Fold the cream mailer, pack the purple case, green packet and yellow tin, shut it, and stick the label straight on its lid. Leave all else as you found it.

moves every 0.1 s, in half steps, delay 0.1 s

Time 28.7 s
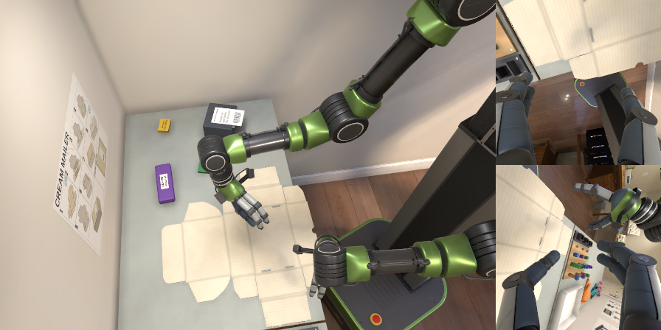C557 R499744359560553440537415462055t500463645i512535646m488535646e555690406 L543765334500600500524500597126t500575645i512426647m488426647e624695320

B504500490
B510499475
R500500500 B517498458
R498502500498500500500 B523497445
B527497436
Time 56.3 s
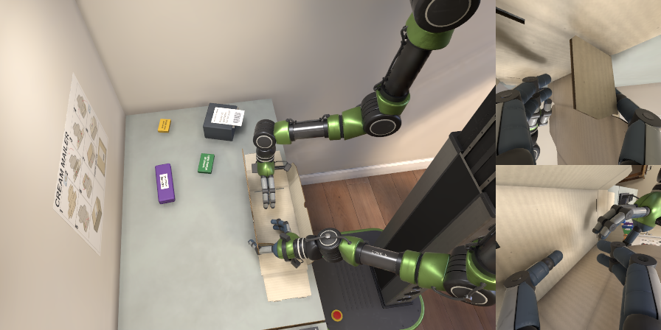C557 R509786396505558419505419442050t500468645i512535646m488535646e587709426 L506785367443557559422485439081t500550645i512452647m488452646e615709310

L509528504
L507522504498502501500
Lt500492500
Lt500491500
Lt500490500
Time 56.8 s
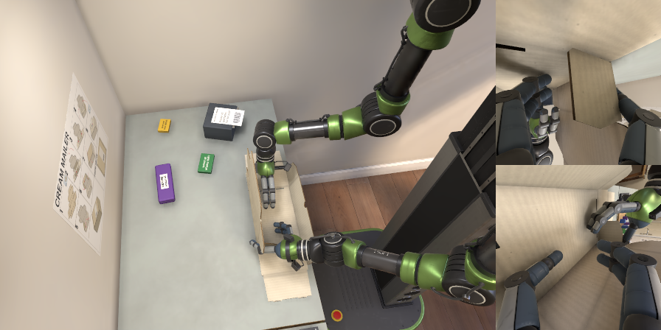C557 R509786396505558419505419442050t500468645i512535646m488535646e587709426 L507787368442557559421479443083t500553645i512453646m488452646e614709311

Lt500489501
R508516502t500461497i500503501m500503501 L504516501t500489501i500498501
R510494509 L502518500500502494500t500488501
R511472521498500501500t500461497i500502500m500502500 L498524500502506490500
R508462541501498513500 L496526499503506488500t500489501i500498501
R502464556504498524500 L499526498502506490500
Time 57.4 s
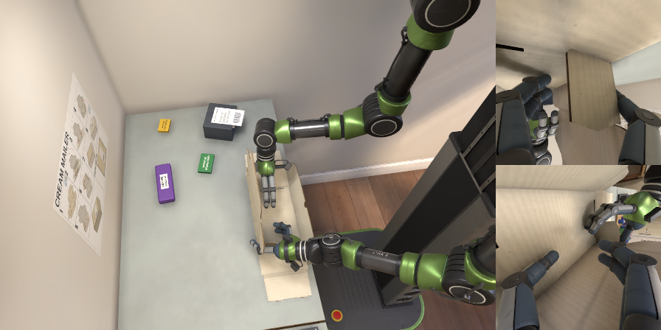C557 R510782398505558418506418443067t500453646i512538647m488538647e591710425 L506788367446557562419484444077t500547646i512452646m488452646e613709311

R494472564508496535500t500481496 L500524498500504494500
R490480565508496541500t500492498 Lt500497500
R487488567510494544500t500504500 Lt500499500
R485494568512494544500t500523503 Lt500501500
R486500573512492542500t500526503 Lt500502500i500497502
